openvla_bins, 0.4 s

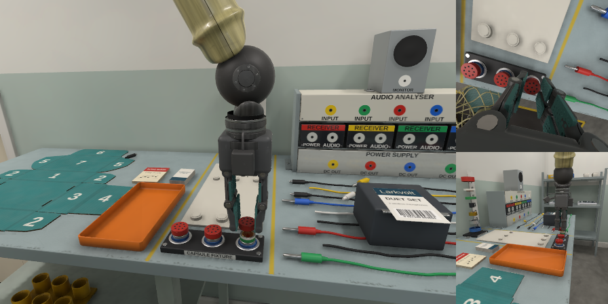R 33 109 467, 4 95 31, 98 2 -18, 28. Base. Camera 316, -3 -95 -31

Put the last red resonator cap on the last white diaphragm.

129 136 124 128 128 128 59 128 128 128
